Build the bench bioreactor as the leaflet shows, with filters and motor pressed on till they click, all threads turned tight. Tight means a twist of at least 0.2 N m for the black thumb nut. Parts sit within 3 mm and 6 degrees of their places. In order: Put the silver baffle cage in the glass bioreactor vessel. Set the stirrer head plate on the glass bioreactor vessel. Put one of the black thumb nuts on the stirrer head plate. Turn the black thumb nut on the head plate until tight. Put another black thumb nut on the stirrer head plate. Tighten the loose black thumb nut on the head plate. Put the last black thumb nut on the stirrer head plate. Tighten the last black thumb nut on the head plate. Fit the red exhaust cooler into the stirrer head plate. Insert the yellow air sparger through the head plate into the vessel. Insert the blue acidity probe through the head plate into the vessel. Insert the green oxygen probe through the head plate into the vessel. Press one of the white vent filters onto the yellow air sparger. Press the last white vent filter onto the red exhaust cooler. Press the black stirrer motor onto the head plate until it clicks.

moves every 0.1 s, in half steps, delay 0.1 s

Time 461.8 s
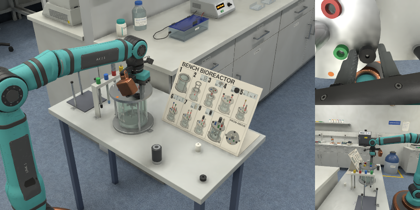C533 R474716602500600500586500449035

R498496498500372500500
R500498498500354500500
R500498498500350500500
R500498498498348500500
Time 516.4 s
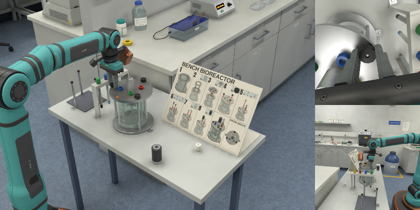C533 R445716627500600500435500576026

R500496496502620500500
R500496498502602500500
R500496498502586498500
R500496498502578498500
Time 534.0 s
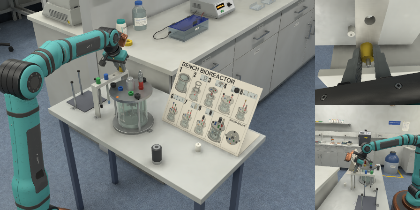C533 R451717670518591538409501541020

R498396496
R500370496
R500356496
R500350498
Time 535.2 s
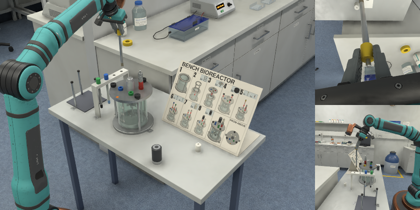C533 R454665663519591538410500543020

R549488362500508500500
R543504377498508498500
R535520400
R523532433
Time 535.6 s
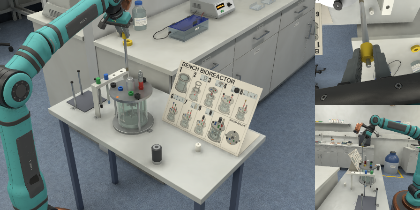C533 R462663642520590538412500547020

R512538464500502500500
R504528485
R499516494
hold
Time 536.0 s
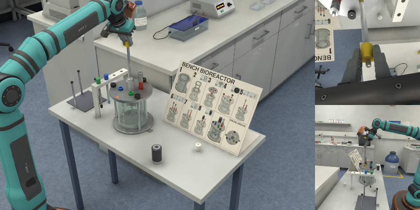C533 R465668634521590537413500548020

hold
hold
hold
R498502496
R498512496
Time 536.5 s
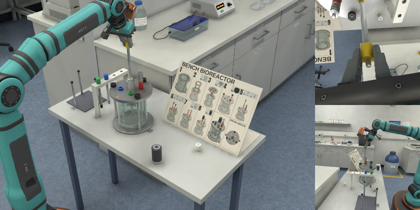C533 R465669634521591537413500549020

R498522496
R500520496
hold
hold
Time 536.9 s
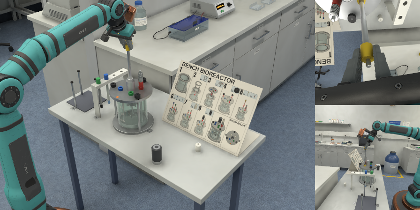C533 R465672634521590537413500549020

R500506498
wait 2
R498500500
R496496500
R496498500
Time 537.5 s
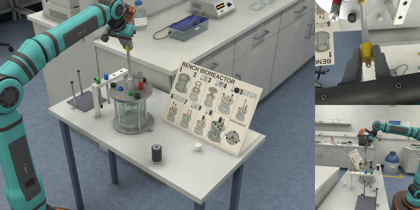C533 R465672634521590537413500549020

R498500498
R500500496
R504500496
R506500495
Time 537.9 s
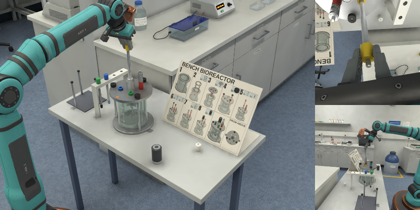C533 R465672634521590537413500549020

R506502495
R502504498
R498506498
hold
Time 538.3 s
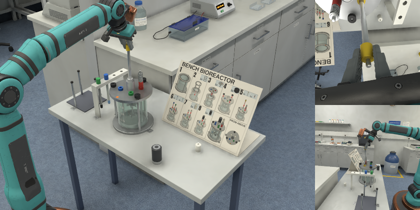C533 R465672634520590538413499549020

R498506500
hold
hold
R502500500
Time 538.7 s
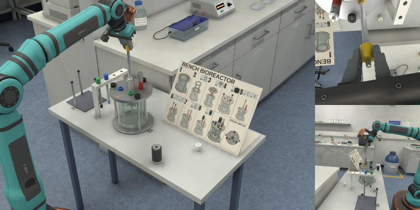C533 R465672634521590537413500549020

R504496498
R504498498
R502500498
R498500498
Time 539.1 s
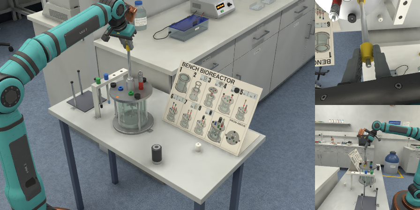C533 R466672634520591537413499549020

R494498501
R494498501
R494498501
R498500498
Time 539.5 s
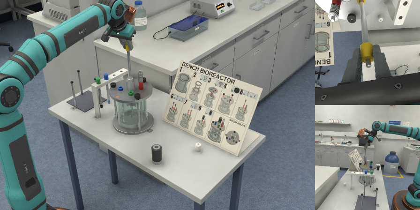C533 R465672634521591537413501549020

R500502496
R502500496
hold
hold
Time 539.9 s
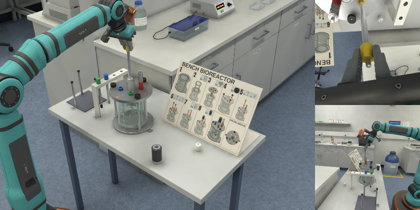C533 R465673634521591537413500549020

hold
R500512498
R500530498
R500558498
R500582498
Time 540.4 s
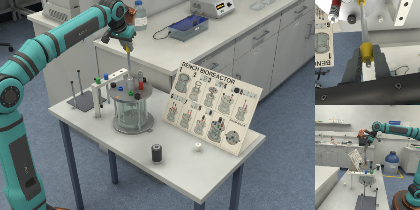C533 R465674634521591537413500549020

R498600498
R498612496
R498616496
R498614496
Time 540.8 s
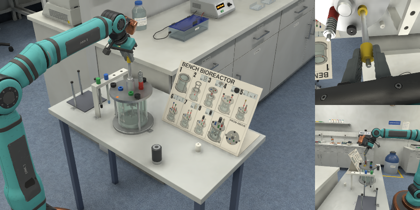C533 R465689634521590537413500549020

R500602496
R500586498
R500564498
R498544498
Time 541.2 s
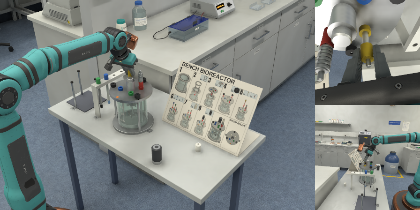C533 R465706634521590537413500549020

R500526498
hold
hold
hold
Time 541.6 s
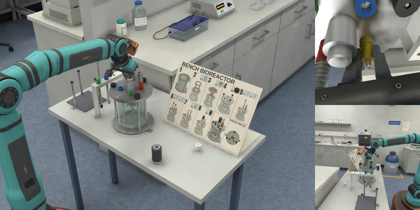C533 R465712634521590537413500549020

R500498498
hold
hold
hold
R500498498500500500511
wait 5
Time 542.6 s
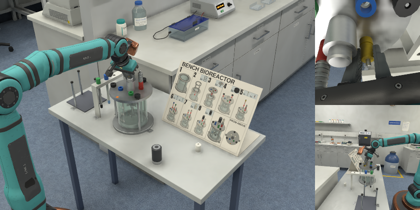C533 R465712634521591537413500549026

R498492496
R495480492
R493466491
R491452489502500498500
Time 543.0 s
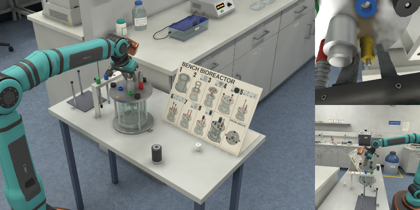C533 R465711634521591537413500549031

R481442494504498498507
R460438502508494495500
R433444517511492493500
R407462532517488492500
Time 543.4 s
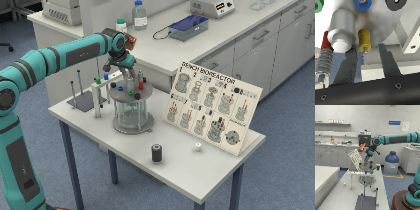C533 R463704633521590539412500548038

R390482544521488490500
R383502551521486492500
R385516553521486492500
R399528551517488494500
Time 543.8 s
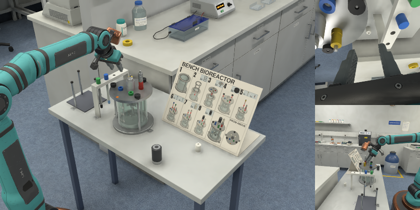C533 R448699639523584548409501542038

R422536545515490494500
R453536533
R478532520
R493520511
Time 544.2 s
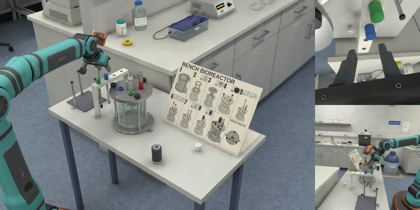C533 R434705647523579556407501537038

hold
hold
hold
R502510504
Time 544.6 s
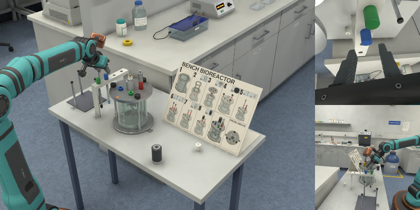C533 R433708648523579557407500537038

R503524510
R506540515
R506548519
R506542515
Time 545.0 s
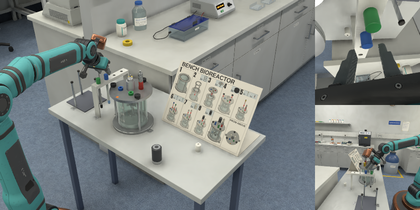C533 R434711650523579557407500537038

R505530511
R502516504
hold
hold
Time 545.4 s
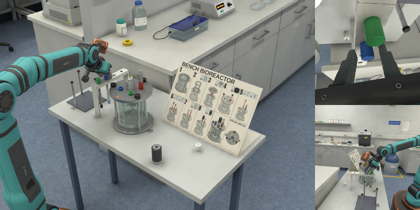C533 R435717652523579557407500537038

R500498498500500500462
hold
hold
hold
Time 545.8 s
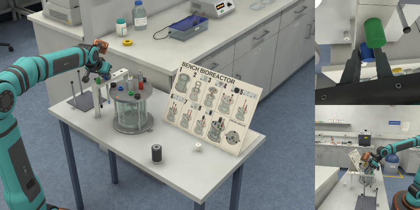C533 R435717652523579557407500537020

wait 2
R500482498
R500462498
R498430498
R498402498
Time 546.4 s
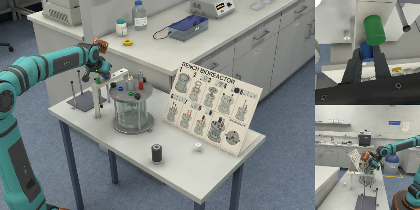C533 R435715652523579557407500537020

R498376498
R500364496
R500356496502500500500
R500356496502502500500
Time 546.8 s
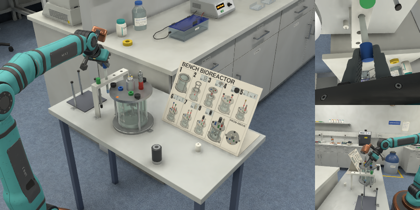C533 R435699652523579557407500537020

R505368489502510500500
R514386478500518500500
R529414455500530500500
R543440433500538500500
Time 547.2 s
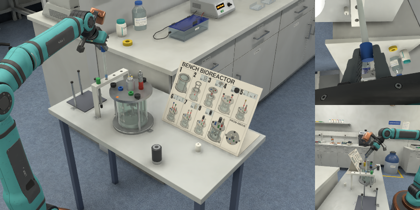C533 R436678651525579556408500540020

R555462414500546500500
R560478405500548498500
R564486401500548498500
R565494396500544498500
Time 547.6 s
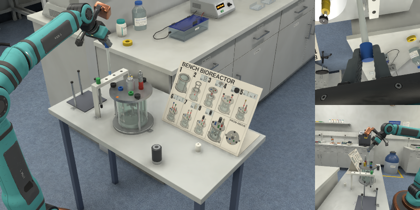C533 R443670640536579550419500559020

R560502405500532500500
R551510416500520500500
R534522442
R517530468
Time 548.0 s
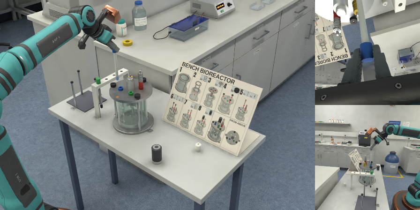C533 R453670626545579542432499574020

R505524487
hold
hold
hold
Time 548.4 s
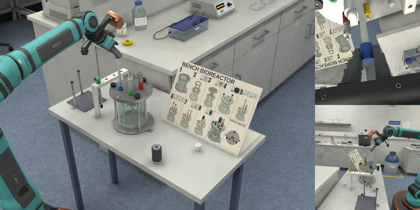C533 R455675622546579541434500575020

hold
R500498498
hold
R500500496
R500504496
R498514496
R498522496
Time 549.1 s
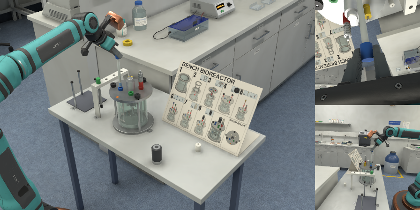C533 R455675622546579541434500575020

R498522498
hold
R500506498
R500506500498500500500
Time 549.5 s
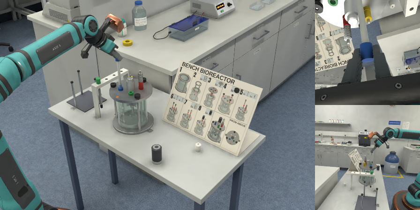C533 R455678621546578542434499575020

hold
hold
R498500500
R498498502
hold
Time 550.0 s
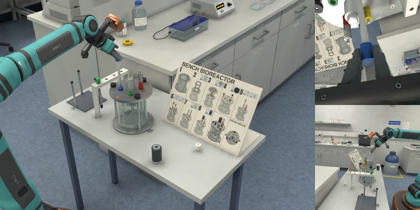C533 R455678622546578541434500575020

R498500500
R500500496
R501500494
R503502494
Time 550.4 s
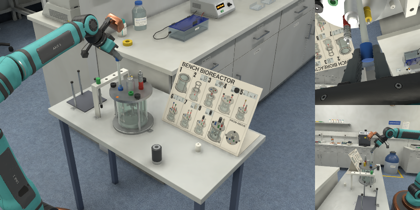C533 R455678622546579541434500575020

R503502494
R502504496
R500506498
R498506500
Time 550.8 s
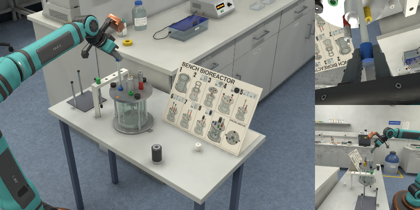C533 R455678621546578542434499575020

hold
hold
hold
R502502498
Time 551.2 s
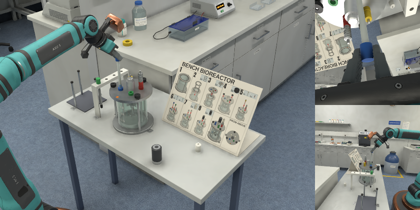C533 R455678622546578541434500575020

R504498498
hold
R502500498
R500500500
R496500502
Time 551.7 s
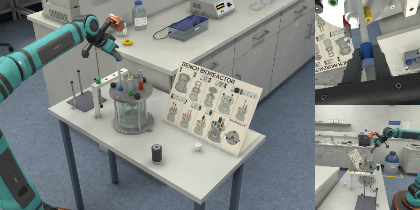C533 R456678622545579541434499575020

hold
R496502502
R498504500
R502506498
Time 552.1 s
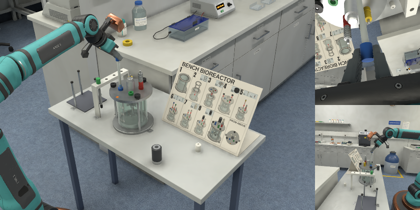C533 R455678622546579540434500575020

hold
hold
hold
hold
